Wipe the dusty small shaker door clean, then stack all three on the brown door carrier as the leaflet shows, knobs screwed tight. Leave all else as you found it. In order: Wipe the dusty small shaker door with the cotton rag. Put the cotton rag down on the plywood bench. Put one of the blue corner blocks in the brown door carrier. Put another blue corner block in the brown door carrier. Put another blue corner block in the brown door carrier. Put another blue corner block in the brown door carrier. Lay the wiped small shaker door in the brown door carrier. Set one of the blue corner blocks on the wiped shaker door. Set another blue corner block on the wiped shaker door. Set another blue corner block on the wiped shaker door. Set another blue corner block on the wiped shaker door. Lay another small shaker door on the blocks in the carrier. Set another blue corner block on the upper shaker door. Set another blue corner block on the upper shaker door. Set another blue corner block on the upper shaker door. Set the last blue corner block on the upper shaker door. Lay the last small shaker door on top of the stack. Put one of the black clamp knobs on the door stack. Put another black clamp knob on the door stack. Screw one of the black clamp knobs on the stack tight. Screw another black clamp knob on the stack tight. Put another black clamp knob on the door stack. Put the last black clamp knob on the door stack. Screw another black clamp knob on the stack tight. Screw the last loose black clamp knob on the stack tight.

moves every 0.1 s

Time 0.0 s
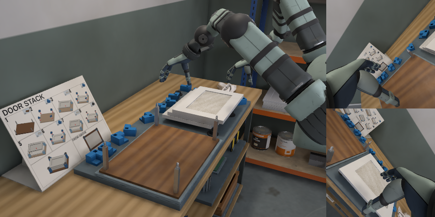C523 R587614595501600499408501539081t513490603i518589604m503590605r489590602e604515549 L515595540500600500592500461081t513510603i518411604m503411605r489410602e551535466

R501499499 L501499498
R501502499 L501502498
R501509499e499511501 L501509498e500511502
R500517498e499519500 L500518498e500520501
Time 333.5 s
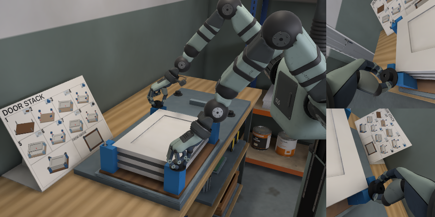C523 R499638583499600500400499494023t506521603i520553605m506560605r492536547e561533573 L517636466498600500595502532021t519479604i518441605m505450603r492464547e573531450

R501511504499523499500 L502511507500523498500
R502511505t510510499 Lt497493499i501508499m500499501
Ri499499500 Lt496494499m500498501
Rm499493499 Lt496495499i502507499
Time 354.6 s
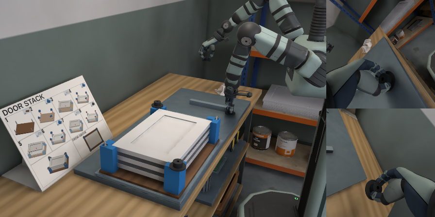C523 R565621717500600500400500505025t512521604i520559605m505559604r492536547e634527688 L587662630500600500483500401024t513478604i520442605m505440605r492466552e583556566

L501477499r500500498
L501480499
L501487499t501482495i498508498m500510497r500500498
L500494499t501484496m500509498r500500498
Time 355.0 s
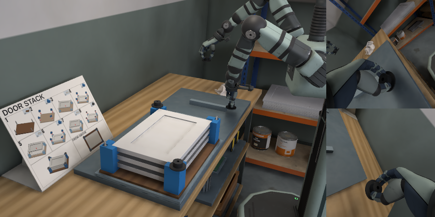C523 R565621717500600500400500505025t512521604i520559605m505559604r492536547e634527688 L588654630500600500483500401024t513479604i520443605m505441605r492466549e586549564

Lt501485496i499507499m500508498
Lt501486496i499506499r500499499
Lt500487497m500507498r500499499
Lt500488497
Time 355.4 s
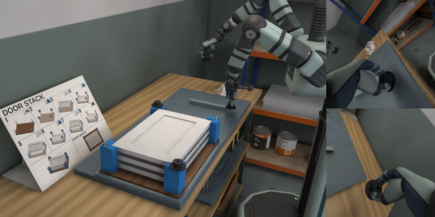C523 R565621717500600500400500505025t512521604i520559605m505559604r492536547e634527688 L587653630500600500483500401025t513479604i519443605m505441605r492465548e587549564

R501499498 L501497499t500489497i500505498r500499499
R501499492500494500500 L500483497500498500500m500506498
R502499485500487500500 L498467493500495500500i500504499e511477483
R503500478500481500500 L493463482500486500500t501486497i499506499m500507498r499499500e515472471
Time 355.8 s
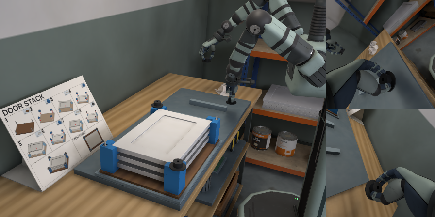C523 R565621713500600500400500492025t512521604i520559605m505559604r492536547e634527688 L587644628500600500489500401025t513479604i520443605m506441605r492464547e589544561

R502500473500478500500 L487468470500476500500t501484496i499507499m499509497e518474466
R502501471500476500500 L484478464499471500500t501483495e517479467
R501501471501475500500 L484486464500470500500t501484496i499507498e515484472
R501502472500475500500 L484492465500470500500t501486496m500508497e515487478
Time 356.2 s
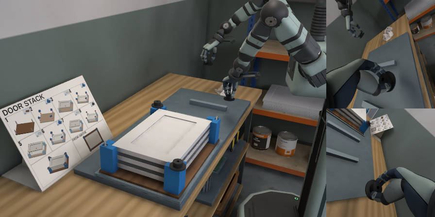C523 R566622701500600500410500457025t512521604i520559605m505559604r492536547e633528689 L580636613500600501532501405024t513479604i520443605m505441605r491464547e597534547

R502501473500475499500 L484492465499470500500i499506498e516488482
R502501472500475500500 L484491464499469500500t501487497
R502501471500475500500 L484491464500469501500m500507498
R502501471500476500500 L484492464500470501500t501486497m500508498
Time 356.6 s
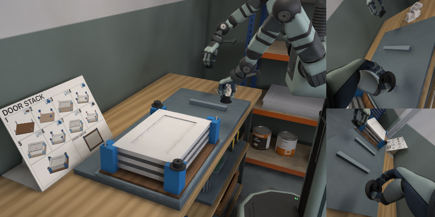C523 R567622690500600500432500427025t512521604i520559605m505559604r492536547e630530688 L573632598500600501571501429025t513479604i520443605m505441605r491464547e605528540

R502501472500475500500 L484492464499470500500
R502501472500475500500 L484492464499470500500
R502501473500475499500 L484492465500469500500
R502501472500475499500 L485492465500469500500
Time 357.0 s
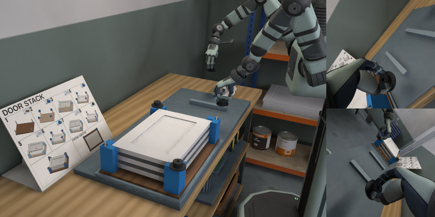C523 R568623679500600500459500409025t512521604i520559605m505559604r492536547e625532686 L568630584500600500593500462025t513479605i520443605m505441605r491464547e612523541

R502501471500475500500 L484491464499470500500t501488497i499505499m500507498
R502501472500476500500 L484491464499470500500i499504499
R502501472500476500500 L484491464500469501500m500506498
R502501472500475500500 L484492464500469501500t500489497
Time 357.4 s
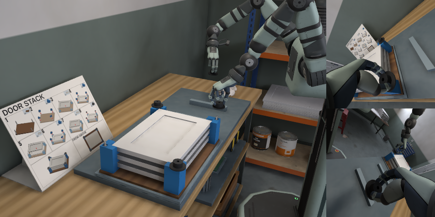C523 R569624666500600500500500400025t512521604i520559605m505559604r492536547e619535681 L560626566500600500599500513025t513479605i520443605m505441605r491464547e617520546

R501501472500475500500 L484492465499470500500
R501502471500475500500 L484491465499470500500
R502502472500476500500 L484491465500470500500t500487497i500505499m500507497
R502501472500476500500 L484492465500470500500t501486496i500506499m500508497
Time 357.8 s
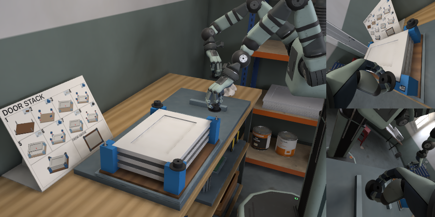C523 R569624656500600500532500405025t512521604i520559605m505559604r492536547e613539675 L554623553500600500586500550025t513479604i520443605m505441605r491464547e616520550

R502501472500475500500 L485492465499469500500t501485496
R502501472500475500500 L485492465499470500500
R502501473500476500500 L484491465499470500500
R503501473501477500500 L484491465500470501500
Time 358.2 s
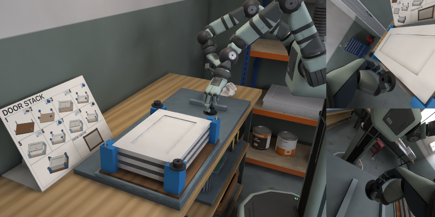C523 R570625642500600500568500427025t512521604i520559605m505559604r492536547e607545668 L546619535500600500550500587024t513479604i520443605m506441605r491464547e611523552

R503501474501478500500 L485493465500470501500
R502500480500482500500 L485499465499470500500t501487497
R502500486500487500500 L486506468499472500500
R502501493500493500500 L490517479499481500500
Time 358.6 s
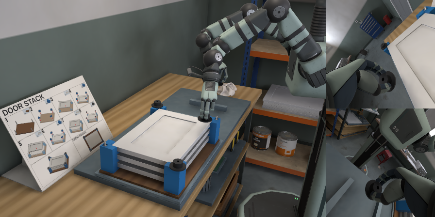C523 R570626634500600500584500445025t512521604i520559605m505559604r492536547e604549663 L540620521500600500510500600025t513479604i520443605m506441605r491464547e601530552

R502500498 L496524489500491500500
L501516496500497500500
L502505500t501488497i499505499m499507498
hold
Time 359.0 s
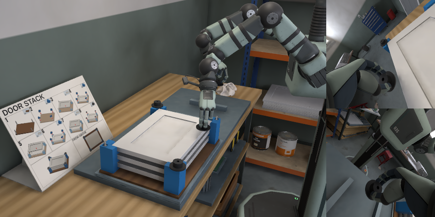C523 R571626634500600500584500446025t512521604i520559605m505559604r492536547e604549662 L540626519500600500505500600025t513479604i520443605m505441605r491464547e595536551

hold
hold
hold
R502500501 L501499501
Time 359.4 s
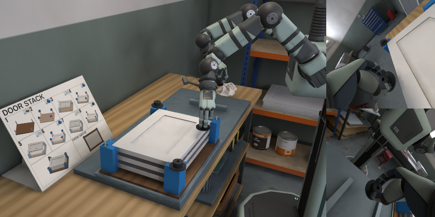C523 R571626634500600500584500446025t512521604i520559605m505559604r492536547e604549662 L539626519500600500505500600025t513479604i520443605m505441605r491464547e595536551

R502500502 L502498502
Rt502513497i500493498
hold
hold
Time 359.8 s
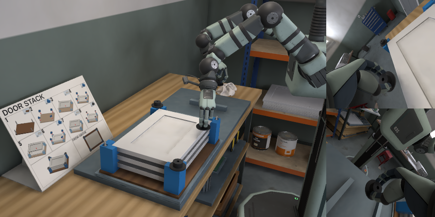C523 R571626634500600500584500446025t512521604i520558605m505559604r492536547e604549662 L540626520500600500505500600025t513479604i520443605m505441605r491464547e595536551

hold
B500503498
B499508494
B498515489
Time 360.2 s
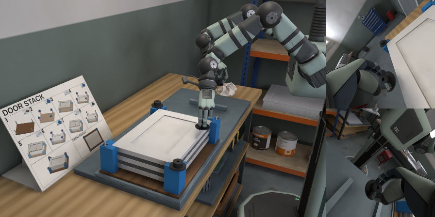C523 R571626634500600500583500445025t512521604i521558605m505559604r492536547e604549661 L538626520500600500506500600025t513479604i520443605m505441605r491464547e595536550

B497521485
R502499498 B496527482
B496533478
B496538474
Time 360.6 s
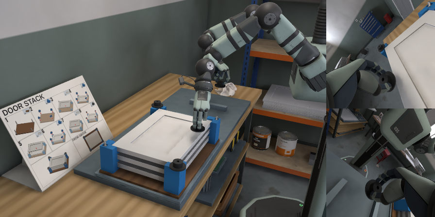C523 R572626628500600500580500440025t512521604i521558605m505559604r492536547e607549654 L533626515500600500512500599025t513479604i520443605m505441605r491464547e592536544

B495543470
B494547467
B494551464
B494556461
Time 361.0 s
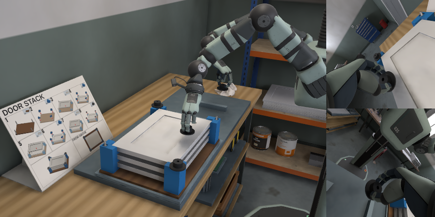C523 R574626617500600500573500432025t512521604i521558605m505559604r492536547e611549640 L523626509500600500522500597025t513479604i520443605m505441605r491464547e585536532

B494559459
B494562457
B493564456
B493566454
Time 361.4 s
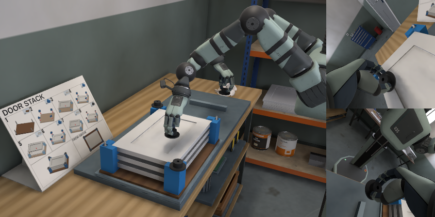C523 R574626603500600500564500423025t512521604i521558605m505559604r492536547e613549622 L510626502501600500535500594025t513479604i520443605m505441605r491464547e574536518

B493567453
Lt499488497 B493568452
B493568452
B494567454
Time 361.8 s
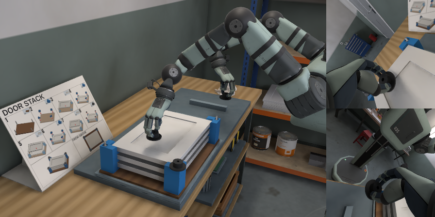C523 R572626588500600500552500414025t512521604i521558605m505559604r492536547e614549601 L494626498500600500548500588025t512479604i520443605m505441605r491464547e560536504

B494566454
B493565455
B493563456
B494559458
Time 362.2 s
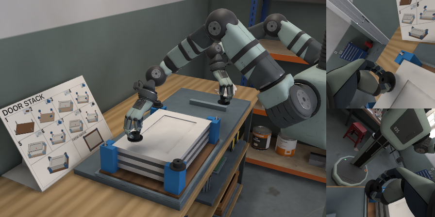C523 R568626574500600500540500408025t512521604i521558605m505559604r492536547e612549582 L479626496501600500559500580025t512479604i520443605m505441605r491464547e545536493

B494557460
Lt501489498 B494553464
B495549466
B495544469
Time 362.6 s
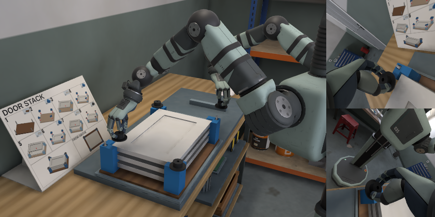C523 R564626564500600500530500405025t512521604i521558605m505559604r492536547e608549566 L466626495501600500568500573025t512480605i520443605m505441605r491464547e531536485

Li499504499 B495539472
Lt501489498m500506498 B496534476
Lt501490498i499503499 B497528480
B497522484
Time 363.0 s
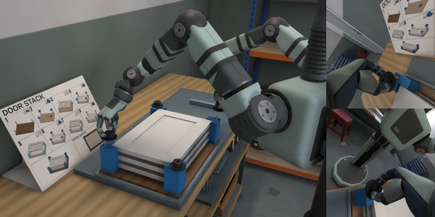C523 R561626558500600500524500403025t512521604i521558605m505559604r492536547e604549556 L459626496500600500572500569025t513480605i520443605m505441605r491464547e522536481

Lt501491498 B497517489
B498511493
Lt501489497
hold
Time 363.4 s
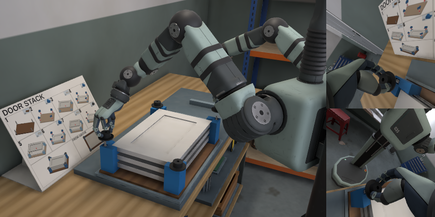C523 R559626556500600500521500402025t512521604i521558605m505559604r492536547e603549553 L456626496501600500574500567025t513480605i519443605m505441605r491464547e519536480

Li500504499
Lt500487497i499506499m500507498
Lt500486496m500508497
Lt500485496
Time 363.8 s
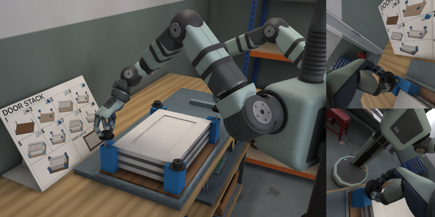C523 R560626556500600500521500402025t512521604i521558605m505559604r492536547e603549553 L457626496500600500574500567025t513479604i519443605m505441605r491464547e519536480

Lt500486496
Rt503514497i498493499
hold
hold
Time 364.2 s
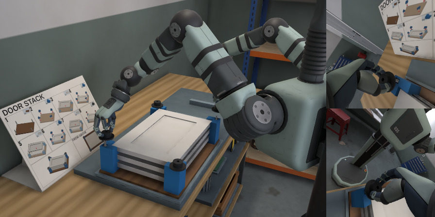C523 R560626556500600500521500402025t514521604i520559605m505559604r492536547e603549553 L457626496500600500574500567025t513479604i519443605m505441605r491464547e519536479

R503506506 L499505506
R504512511500501500500t501513497i499492498 L496509512
R504510510 L497507511
Rt500512497i499493498m500495499 L500503505
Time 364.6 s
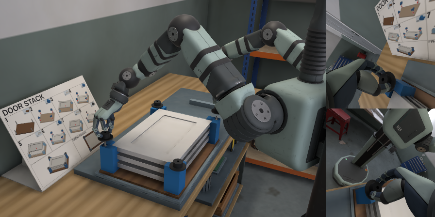C523 R560629560500600500520500402025t514521604i520558605m505559604r492536547e603552555 L455629500501600500574500567025t513479604i519443605m505441605r491464547e518539483

R502500499t500512497 L502500499501501501500
hold
hold
Rt501511497 L501499500
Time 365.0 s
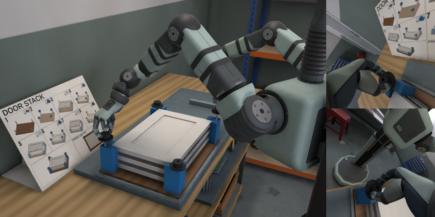C523 R560629560500600500521500402025t513521604i520559605m505560605r492536547e603552555 L455629500500600500574500567024t513479604i519443605m505441605r491464547e518539482

hold
hold
hold
Rt501513496
R502499498
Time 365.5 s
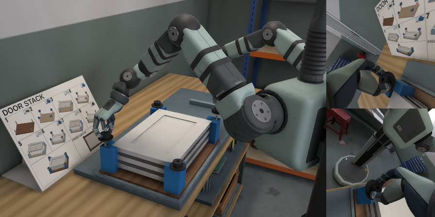C523 R560629560500600500520500402025t513521604i519558605m505559605r492536547e603552555 L455629500500600500574500567024t513479604i519443605m505441605r491464547e518539482

L502499498
R502499499t501513497m500494498
L501498499
hold
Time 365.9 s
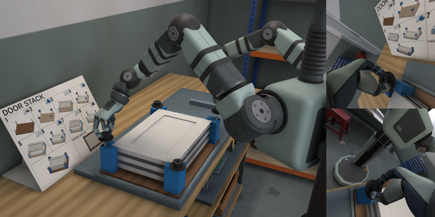C523 R561629560500600500521500402025t513521604i520558605m505559605r492536547e603552555 L455629500500600500574500567024t513479604i519443605m505441605r491464547e518538482

hold
R501501493
R501502489
R502501491 Lt499487497
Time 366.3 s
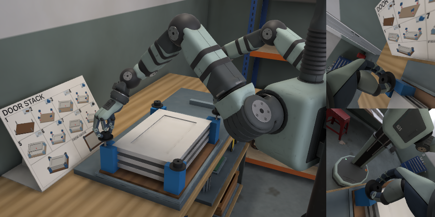C523 R561630558500600500520500402025t513521604i520558605m505559605r492536547e602551553 L455629500500600500574500567024t513479604i519443605m505441605r491464547e518538482

hold
hold
hold
hold
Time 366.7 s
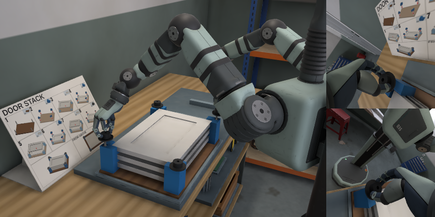C523 R561630557500600500520500402025t513521604i520558605m505559605r492536547e601550552 L455629500500600500574500567025t511480604i519443605m505441605r491464547e518538482

Lt501488497m500507497
hold
hold
R500501497 L501502498t502487497i500505499m500507498
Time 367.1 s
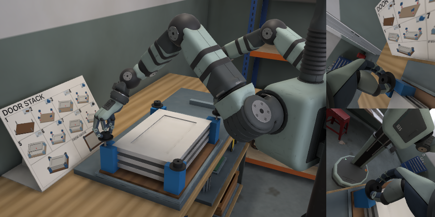C523 R561630557500600500520500402025t513521604i520558605m505559605r492536547e601550552 L455629500500600500574500567025t512480604i519443605m505441604r491464547e518538482

R499504496500500501500 L500504496
R499505496 L499505495
R500505496t500513496i500493498 L500505495
R501505497 L501505497
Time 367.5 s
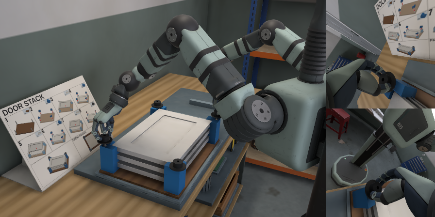C523 R560632556500600500520500402025t513521604i520558605m505559605r492536547e600551551 L455631498500600500574500567025t513480604i520443605m505441605r491464547e516539482

R502504499 L502504499
hold
Rt501516496i499492498m500493498
Rt502518495m499491497
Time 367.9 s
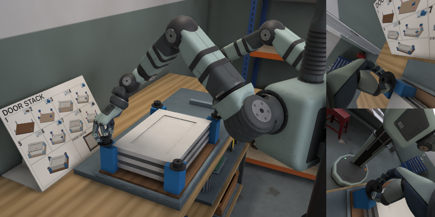C523 R560633555499600500520500402025t512521604i521558605m505559605r492536547e599551551 L455632498500600500574500567025t513480604i520443605m505442605r491464547e516540482

Rt502520495i498490498m499490497
hold
hold
Rt502519494 L501499500
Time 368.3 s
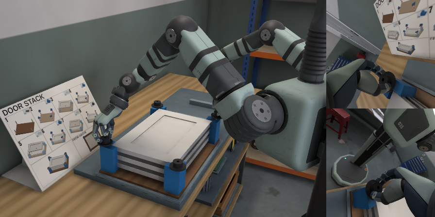C523 R560632555499600500520500402024t512522604i520558605m504559604r492536547e599551551 L455632498500600500574500567025t513480604i520443605m505442605r491464547e516540482

hold
Rt502517495i499491498m500492498 Lt500488497
L501500500
hold
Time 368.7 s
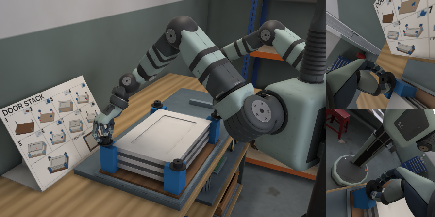C523 R560632555499600500520500402025t512522604i520558605m504560605r492536547e599551551 L455632498500600500574500567025t513480604i520443605m505441605r491464547e516540482

Rt502515495 L501499500
Rt502515496i499491498
R502500499
Rt502516495i499491497
hold
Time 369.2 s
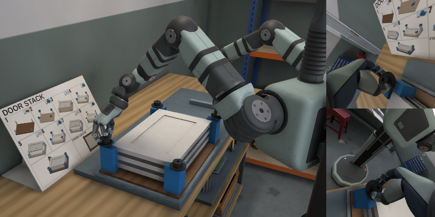C523 R560632555499600500520500402025t512521604i520558605m504559605r492536547e599551551 L455632498500600500574500567025t512480604i520443605m505441605r491464547e516540482

R502502499
R502503499
R502503499t502519495i498490498m500491497
hold
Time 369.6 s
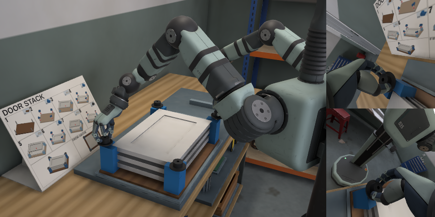C523 R560633555499600500520500402024t512521604i520558605m504559605r492536547e599551551 L455632498500600500574500567025t512480604i520443605m505441605r491464547e516540482

R501503500
Rt503519494
hold
R502502500t502517495i499491497
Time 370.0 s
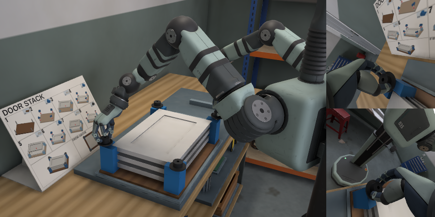C523 R560633555499600500520500402024t512522604i520558605m504559605r492536547e599551551 L455632498500600500574500567025t512480604i520443605m505441605r491464547e516540482

R502500500
R502499500 Lt502487497
hold
R503500500
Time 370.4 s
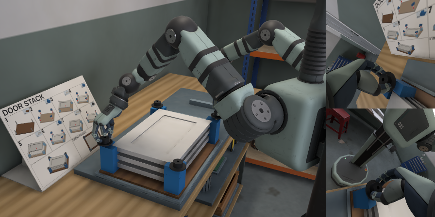C523 R560632556500600500520500402024t512522604i520558605m504559605r492536547e600551551 L455633498500600500574500567025t513480604i520443605m505442605r491464547e516540482

Rt502511498i499494499m501494499
R503501499
R501503499
R500504499t501513496i499493498m500494498
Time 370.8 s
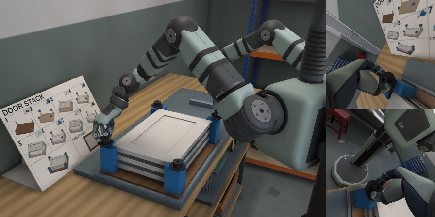C523 R560633556499600500520500402025t513521604i520558605m506559605r492536547e599551551 L455632498500600500574500567025t513480604i520443605m505442605r491464547e516540482

R501503499t501515496
Rt501516496i499492498m499493498
Rt501519494i499491497m499492497 Lt500488497m500506498
Rt502520494i499490497m500491497
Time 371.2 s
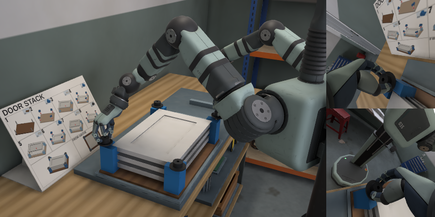C523 R560633556499600500520500402024t513521604i520558605m505559604r492536547e599551551 L455632498500600500574500567025t513480604i520443605m505442605r491464547e516540482

Rt502521494i498489497m500490497
R501500498
R500499498
R500500498
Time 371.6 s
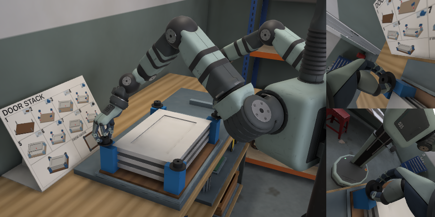C523 R560633555500600500520500402024t513521604i519557605m505559605r492536547e599551551 L455632498500600500574500567025t513480604i520443605m505442605r491464547e516540482

R500501498t501519494i499490498m500491497
R500501497t501518495i499491498
R501502498t501517495m500492498
R502504499
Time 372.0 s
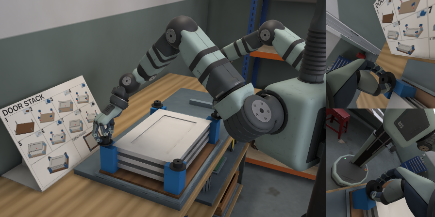C523 R560633555499600500520500402024t513521604i520558605m505559605r492536547e599551550 L455632498500600500574500567025t513480604i520443605m505442605r491464547e516540482

R502504500t501516496i499492498m500493498
R502504500t501515496
Rt501516496
hold
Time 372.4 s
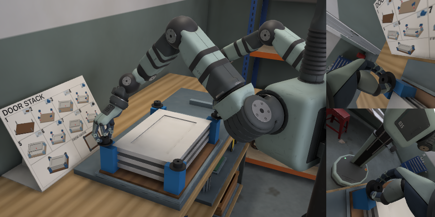C523 R560633555499600500520500402025t512521604i520558605m505559605r492536547e599551551 L455632498500600500574500567025t513480604i520443605m505442605r491464547e516540482

hold
R502501500
R502500500
R502500500 L501499500
